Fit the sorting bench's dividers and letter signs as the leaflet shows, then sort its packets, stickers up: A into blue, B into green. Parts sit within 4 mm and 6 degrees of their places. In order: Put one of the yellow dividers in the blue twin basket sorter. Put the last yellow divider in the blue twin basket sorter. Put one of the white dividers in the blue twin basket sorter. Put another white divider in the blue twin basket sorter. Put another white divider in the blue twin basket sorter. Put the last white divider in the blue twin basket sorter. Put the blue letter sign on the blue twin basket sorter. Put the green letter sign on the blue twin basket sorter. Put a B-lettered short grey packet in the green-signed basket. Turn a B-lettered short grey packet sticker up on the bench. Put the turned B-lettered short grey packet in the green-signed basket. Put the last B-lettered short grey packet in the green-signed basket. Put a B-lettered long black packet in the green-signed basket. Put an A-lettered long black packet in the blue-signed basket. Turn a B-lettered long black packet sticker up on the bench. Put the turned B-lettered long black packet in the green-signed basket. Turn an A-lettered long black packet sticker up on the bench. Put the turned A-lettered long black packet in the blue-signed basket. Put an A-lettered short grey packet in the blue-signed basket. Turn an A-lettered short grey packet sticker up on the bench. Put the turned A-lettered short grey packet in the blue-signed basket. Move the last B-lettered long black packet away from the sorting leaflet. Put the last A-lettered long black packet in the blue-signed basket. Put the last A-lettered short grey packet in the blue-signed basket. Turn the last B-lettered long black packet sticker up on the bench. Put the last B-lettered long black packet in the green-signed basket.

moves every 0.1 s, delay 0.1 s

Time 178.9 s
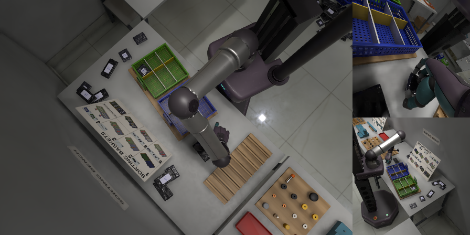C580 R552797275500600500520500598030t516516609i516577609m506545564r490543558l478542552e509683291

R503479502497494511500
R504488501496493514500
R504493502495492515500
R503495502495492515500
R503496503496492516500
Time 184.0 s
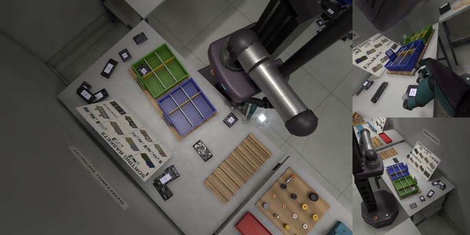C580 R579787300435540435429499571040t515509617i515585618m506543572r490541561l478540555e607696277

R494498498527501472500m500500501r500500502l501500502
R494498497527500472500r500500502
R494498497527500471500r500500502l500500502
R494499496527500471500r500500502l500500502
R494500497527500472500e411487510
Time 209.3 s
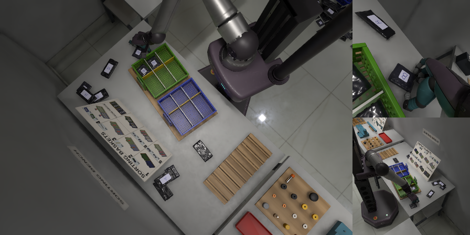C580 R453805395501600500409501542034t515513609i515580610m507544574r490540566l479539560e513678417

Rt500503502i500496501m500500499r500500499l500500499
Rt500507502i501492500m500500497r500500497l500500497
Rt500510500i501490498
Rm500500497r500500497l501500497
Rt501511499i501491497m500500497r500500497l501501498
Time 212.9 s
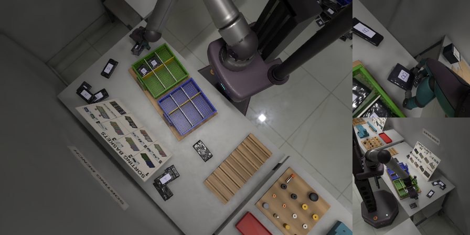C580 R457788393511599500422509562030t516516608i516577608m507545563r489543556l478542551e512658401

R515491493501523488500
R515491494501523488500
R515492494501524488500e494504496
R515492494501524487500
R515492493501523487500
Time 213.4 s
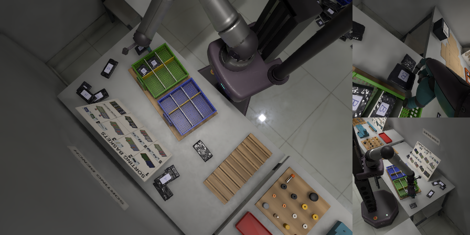C580 R464785390527596494452519586030t516516608i516577608m507545563r489543556l478542551e508655394

R515491494501523488500
R514491494501523488500
R514491494501524488500
R515492494501523488500
R515492495501523488500
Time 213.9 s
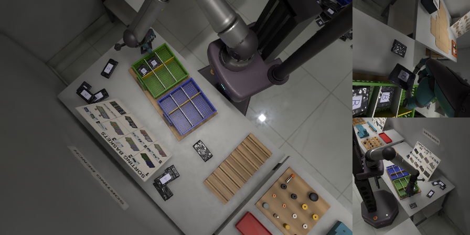C580 R470781387540590483490523597030t516516608i516577608m507545563r489543556l478542551e505658393

R516492495501523488500
R515492495501524488500
R516491495501524488500
R515491495501523488500
R516491495501523488500
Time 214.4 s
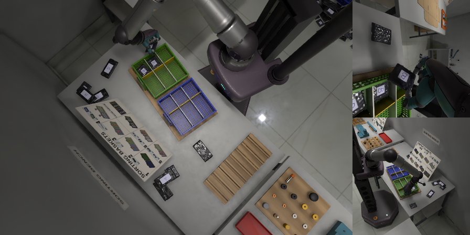C580 R477777384547582468529519594030t516516608i516577608m507545563r489543556l478542551e503662394

R516492495501523489500
R517492495501523489500
R517492495500523489500
R516493495500524488500
R516497495501523489500
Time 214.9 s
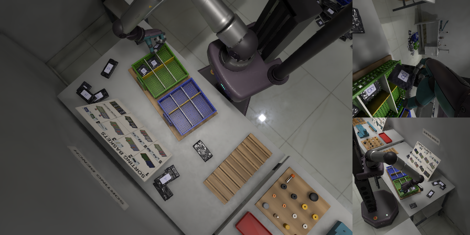C580 R484773381546575452563510577030t516516608i516577608m507545563r489543556l478542551e503665397

R513511496501518491500
R509525497500511494500
R505533498500506497500
R502534499
R502528499
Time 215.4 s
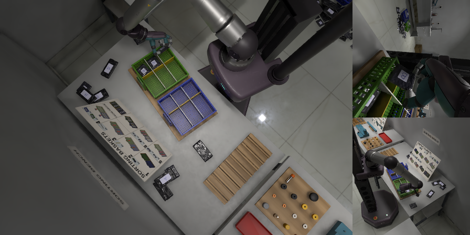C580 R488779379542570442581500559030t516516608i516577608m507545563r489543556l478542551e501673401

R501521500
R502511500
R501505500
hold
hold
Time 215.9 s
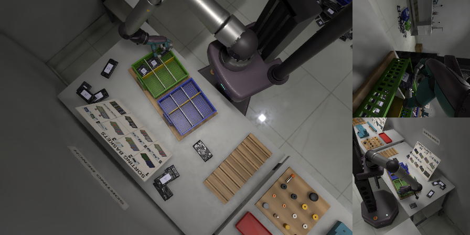C580 R489788379542570442581500558030t516516608i516577608m507545563r489543556l478542551e498680402

hold
R501498500t500507499i501493499
R500497501t500502500i500498500
R500496502t500499502i500501500
R499494503t500498502i500502500
R499492502t499496506i499504504
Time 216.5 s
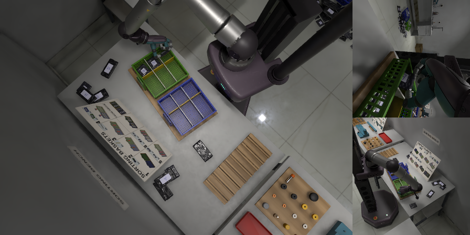C580 R488787380542570442581500558031t515515610i516578608m507545563r489543556l478542551e498680402

R500490502t499496505i499505507m500499504r500498503l501499503
Rt500496504i500505507m500499506r501497504
R501496500m500500506r500498506l501498506
Ri500501501m500500506l500499504
Rm500500505l500500503
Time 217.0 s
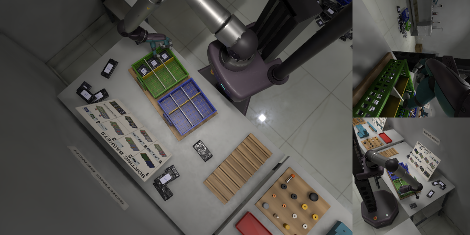C580 R488785380542570442581500558040t515510616i515585616m507544569r490540561l478540556e499678402

Rm500499504r500500502l500500502
R501498500
R501489500r500500502
R499479500500498501500r500500502l501500501
R489474498499491504500l501500501
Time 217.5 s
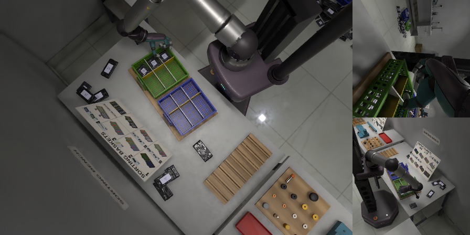C580 R487783380542570442581500558039t515510616i515584616m507543574r490540564l478539558e500677402

R477478495499482508500
R464489493499474513500
R458499492499469516500
R455505492499467517500
R455507492499467517500
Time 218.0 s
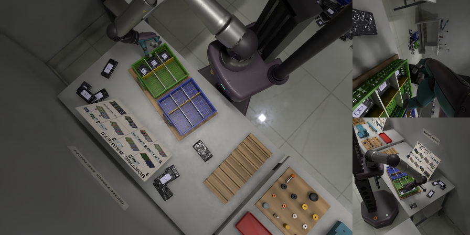C580 R474777379547576455557513581039t515510616i515584616m507543574r490540566l479539559e498671395

R454507492499466517500
R455507492499466518500
R455507492500466518500
R456507492500466518500i500500501
R456507492499466518500
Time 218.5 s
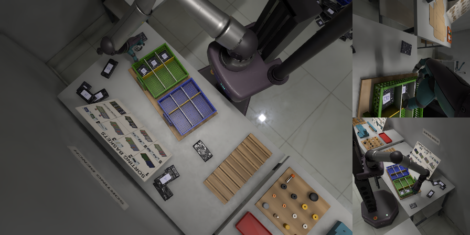C580 R454781376543587478504522597039t515510616i515585616m507543574r490540566l479539559e494670387

R456508493499466518500
R456508493499466518500
R456508493499466518500t500499501
R457508493499466518500
R458508494498467518500
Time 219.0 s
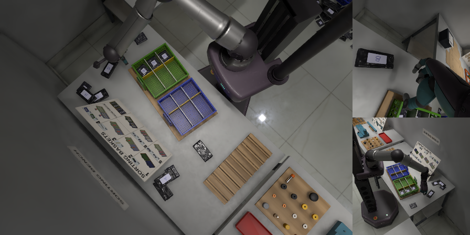C580 R433785373526597496449517584040t515509616i515585617m507543574r490540566l479539559e493669384

R459508495498468517500
R462508496499470516500i500501501
R470507496499475513500
R479505497499481510500
R489502499499489506500
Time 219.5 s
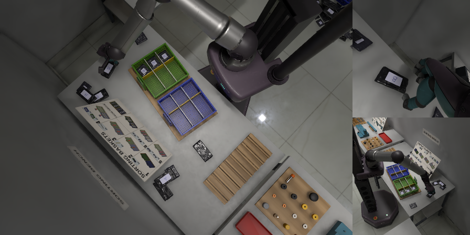C580 R415788371504600501415503553041t515509617i515586618m507543574r490540566l479539559e493671384

R496501500
hold
hold
hold
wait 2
R499505494
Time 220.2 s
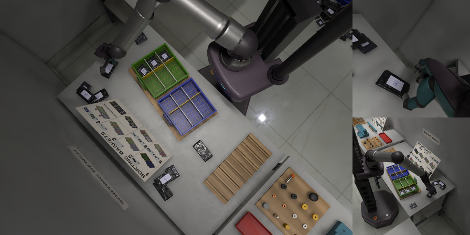C580 R412789371500600500412500547041t515509617i515586618m507543574r490540566l479539559e492672385

R496511487
R493518480
R492521478
R494524481
R497524488
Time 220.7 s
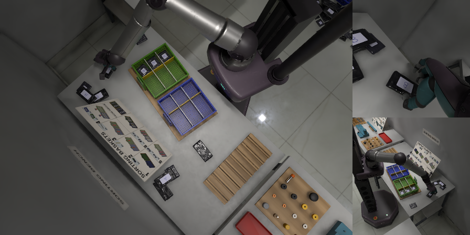C580 R410796364501600500412500547041t515509617i515586618m507543574r490540566l479539559e489677382

R499521494
R500516498
R500511499
R501508500t500502497i501495493
R502510500t500505492i501495492
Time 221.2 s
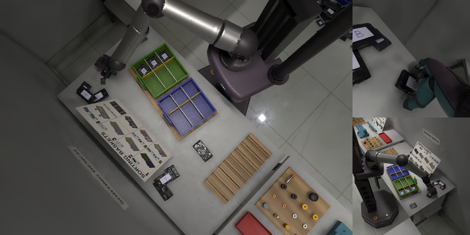C580 R409803362500600500412500547040t515508616i515585617m507543574r490540566l479539559e485684379

R501510500t501505493i501496493
R500508501t501506494i500496496
R501505501t500500501i499500500
Rt500504502i500496501m500500499
Rt500507502i501492500m500500497r500500497l500500497
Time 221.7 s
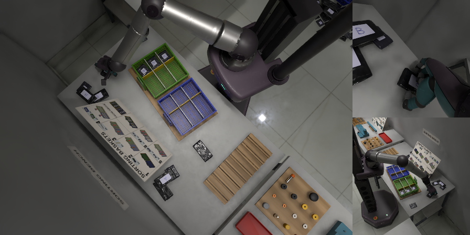C580 R409805362500600500412500547032t515514608i516579609m507543574r490540566l479539559e485686379

Rt500510500i501489498
Rm500500497r500500497l501500497
R502504501t501511499i502490497m500500497r500500497l501501498
R502503501m500500497l501501498
Rm500500497r500500497l500500498
R502502501m500500497r500501497l500500498
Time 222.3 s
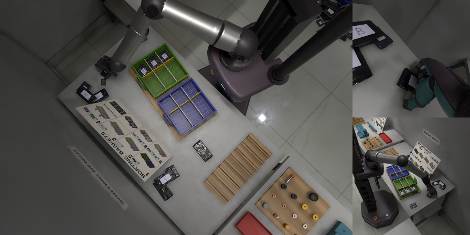C580 R409805362500600500412500547031t515514608i516578609m507543569r490540561l479540555e485686379

hold
R502501501m500500497r500501498l500501498
R502500501
R501498501
R501495501m500501499r500501499l500501499
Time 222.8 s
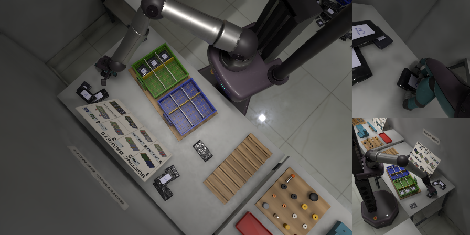C580 R409805362501600500412501547031t515515609i516578609m507543564r490541557l478541552e485685379

R501491501
R501486501
R502484500m500501499r500501499
R502488500
hold
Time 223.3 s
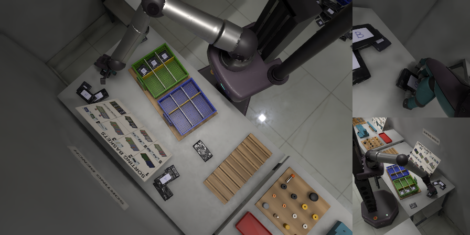C580 R409801362500600500412500547030t515515610i516577609m507545563r490542556l478542551e486682379

hold
hold
R502484499
R507470499499498500500
R525460496494491500500e524461519
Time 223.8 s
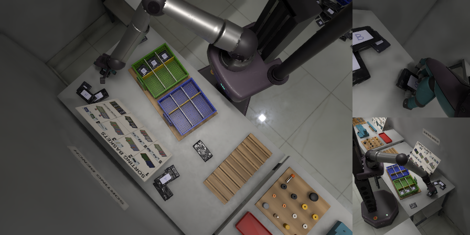C580 R409799362500600500412500547031t515515610i516577609m507545562r490543556l478542551e486680379

R546461494489482500500e536454532
R562464492486476499500e546454540
R569467490484474499500
R572471489483473498500
R574474489483472498500
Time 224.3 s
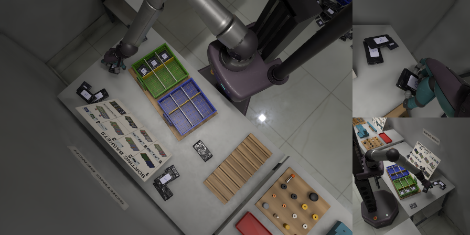C580 R428782359502599486403506523031t515515610i516577609m507545562r490543556l478542551e502661392

R575479488482471498500
R576484488482470498500
R577490487481470498500
R577494487481470499500t501511495i501491497
R575499487482471499500e521506521
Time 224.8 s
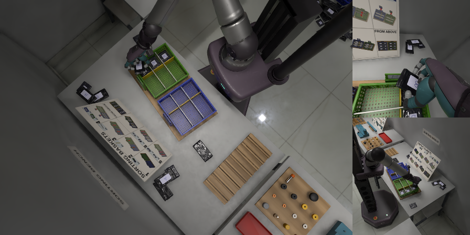C580 R461773353516592465403508477030t515515610i517577609m507545562r490543556l478542551e523653406

R568503489483473499500e511511518
R551515491487479498500e499521517
R532527494492487498500e491532520
R515535497496494499500e486538519
R506536499e486538517
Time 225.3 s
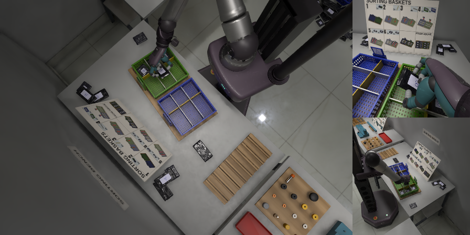C580 R488777349532583454417501444030t516517608i516578608m507545562r490543556l478542551e528660416

R502531500e490532513
R501523500
R500513500
hold
hold
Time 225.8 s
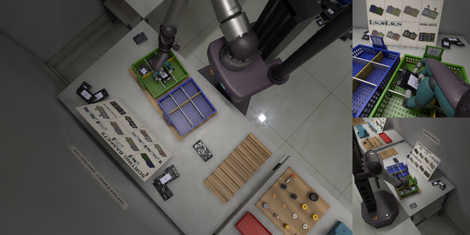C580 R489789349533582453419500442030t516517608i516578608m507545562r490543556l478542551e524672421

hold
Rt500507498i501492498
R500498500t500502499i500497499
R500496501t500499500i500501502
R499493502t500498501i500502504
R499491502t499496504i500504507
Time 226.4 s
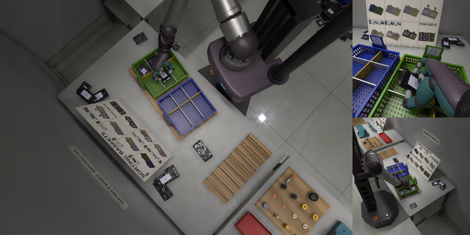C580 R489789349533582454419500442031t516516608i516579610m507545562r490543556l478542551e524672421

R500490501t499493508i499504506m500499505r500498503l500500502
R500493500i499503503m500499506r500498506l501498505
Rt500497503m500500506r500498506l500499503
Ri500501500m500500506r500500502l501498505
Rm500500505r500500502
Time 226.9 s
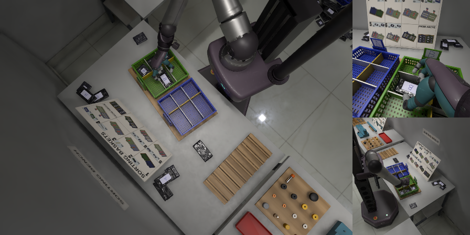C580 R488786349533582454419500442040t515509616i515584616m507544569r490540562l478540555e525669420

Rm500499504r500500502l501499504
Rr500499503l500500502
Rr500500502
Rr500500502
R501500500
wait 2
R501488500
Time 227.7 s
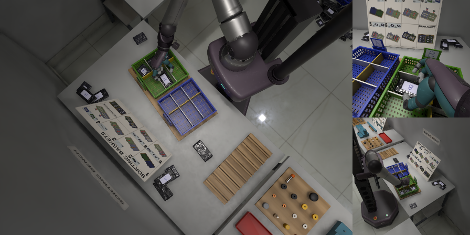C580 R488786350533582453419500442040t515509615i515584616m507543574r490540566l479539559e525669420

R501474500
R501457500
R500447498
R499442493500501500500
R498442486501503499500
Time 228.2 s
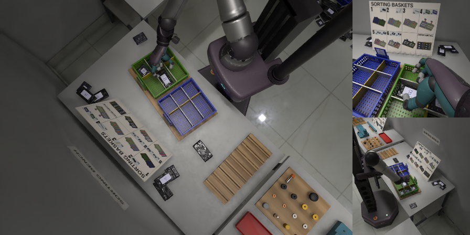C580 R488771350533582454418500442040t515509615i515584616m507543574r490540566l479539559e530656414

R494447471503507499500
R491454455505511499500
R487466439506514499500
R485476431507517499500
R484483427507518499500
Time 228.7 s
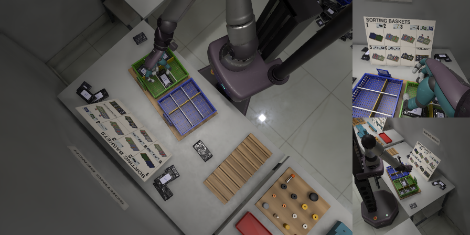C580 R484750332527585455411504455040t515509615i515584616m507543574r490540566l479539559e538636395

R484485426508519499500
R484485426508519498500e476493462
R483484425508519499500e473495455
R484484425508519499500e469499453
R485484424508519499500
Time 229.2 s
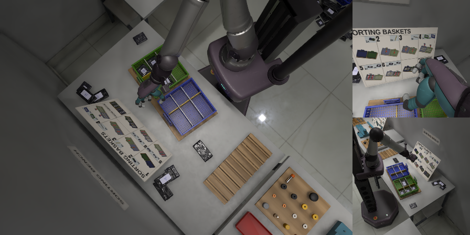C580 R476744299517590460402511483040t515509615i515584616m507543574r490540566l479539559e530631379

R489487424508521499500
R494493423509523499500
R502500424511525499500
R510507426512526498500t500500501i500500501
R519516429513528498500
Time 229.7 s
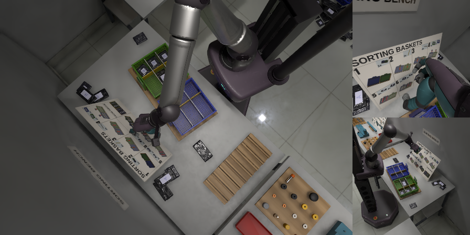C580 R472741265507595468403513518040t515509615i515584616m507543574r490540566l479539559e513637353

R527523432513529498500i500501501
R534530436513530499500
R539534440513530499500
R540537444513529499500
R539538448513527498500t500500501
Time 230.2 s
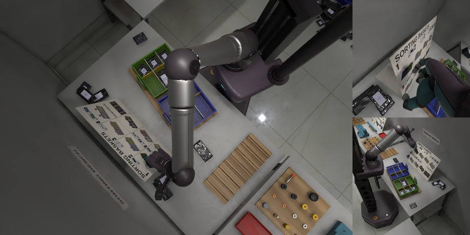C580 R485753236500599486422508562040t515509616i515585617m507543574r490540566l479539559e507657311

R532542458511523498500
R524546469508517499500
R514550483504510500500
R507552492501505500500
R502546499
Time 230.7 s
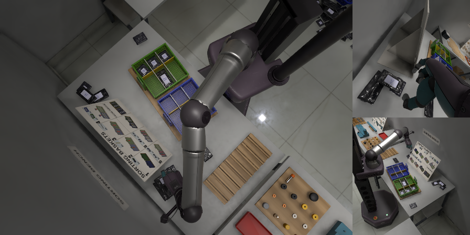C580 R497773221500600501443499582041t515508617i515585617m507543574r490540566l479539559e518687282

R500537501
R500522501
hold
hold
hold
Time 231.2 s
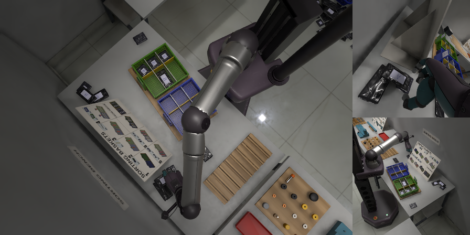C580 R497786220500600500443500582041t515509617i515585617m507543574r490540566l479539559e520697279

hold
hold
R500499502
R500498503
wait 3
R495507504
R491516508
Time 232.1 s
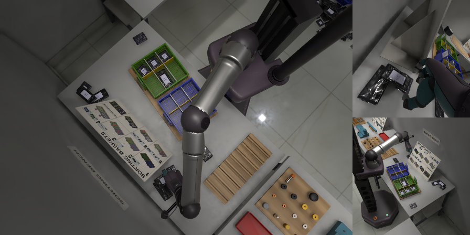C580 R497786221500600500443500582041t515509617i515585617m507543574r490540566l479539559e519697279

R488525510
R491528508
R495525505
R498520503
R500513502
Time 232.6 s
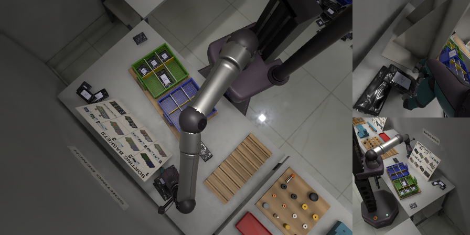C580 R493797223500600500443500582041t515509617i515585617m507543574r490540566l479539559e518704279

R500509501t500502496i500495493
R500506501t500505492
R501505501i500495492
R501503501t501505494i501496496
R501502501t501504496i501496498
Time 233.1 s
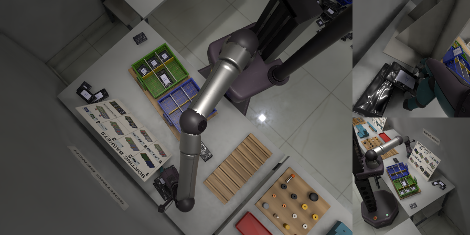C580 R493801223500600500443500582033t515513610i515580610m507543574r490540566l479539559e518707279

Rt500501500i500500499
Rt499502501i500496499r500500499
Rm500500498r500500498l500500498
Rt500503500i501495499m500500497r500500497
Rt501504500l501500497
R501499502m500500497r500501498
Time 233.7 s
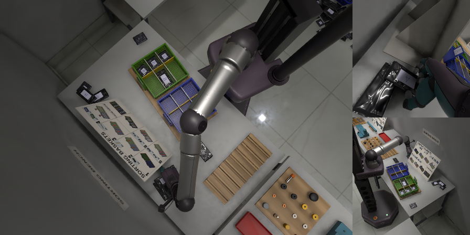C580 R493801223500600500443500582031t515515609i516578608m507543572r490540564l478539558e518707279

R501497502l500501498
R500496501t500505499i500494498m500500498r500501498
R500492501
R500489501t500507498i501493498m500501498r499501498l500500498
R501485502m500501498r499501498
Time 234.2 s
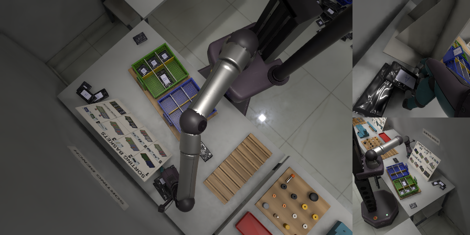C580 R493800223500600500443500582030t516515609i516577607m507543569r490541561l478540555e518706279

R501484502t500508498i501492498m500500497r500501498l500501498
R500487501t500509498m500500498r500500498
R500493501t500510498i501491497m500500498r500500498l500501499
hold
Rt500511498i501490497m500501498r500501498l500500499
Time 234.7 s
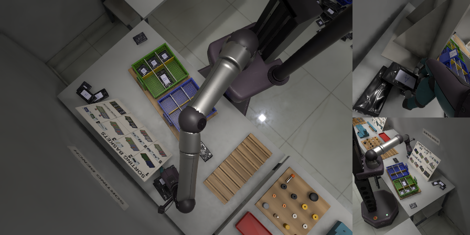C580 R493795223500600500443500582031t516515608i516577608m507544565r490542558l478541553e517702280

hold
R501496501
R504484498
R508470496
R512455497502497500500
R515449504504493499500
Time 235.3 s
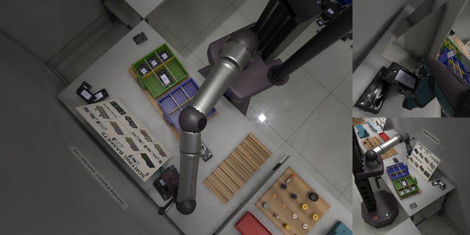C580 R494791222500600500443500582031t516515609i516577608m507545563r490543556l478541552e517699280

R515453520508484498500
R512462537512476498500
R509471550516470497500
R508477554517468497500
R509482555517467497500
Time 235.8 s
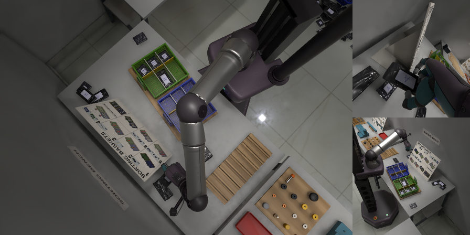C580 R500772233500599513424492564031t516515609i516577608m507545563r490543556l478541552e515680287

R509486555517467497500
R509490555518467497500
R509494555518467497500
R509498555517468497500
R509502556517468497500
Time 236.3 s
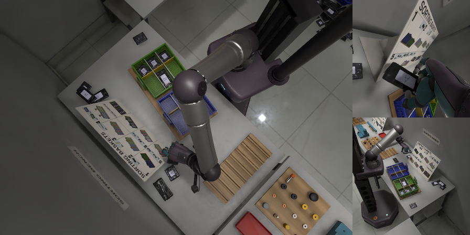C580 R503766258491592538402485514031t516515609i516577608m507545563r490543556l478541552e512663299

R510506556517468497500
R510509556517468497500
R510511556517468496500
R509515553516470496500
R508523541512477497500
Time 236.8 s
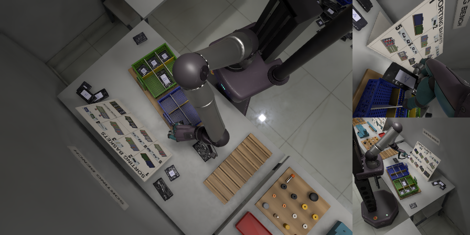C580 R506769283472581552408492462031t516515609i516577608m507545563r490543556l478541552e512654307

R505531525507486498500
R503536512
R501536505501498500500
R501530502
R501523501
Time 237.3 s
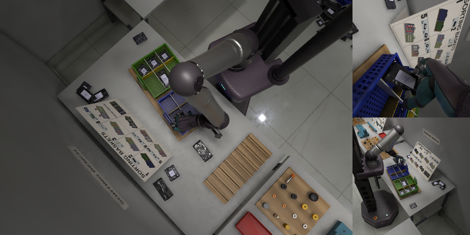C580 R507782294463576554418501442031t516515609i516577608m507545563r490543556l478541552e509663302

R501513501
R500505501
hold
hold
Rt500508498i501492498l500500499
R501498500t500503500i501497500l500500499
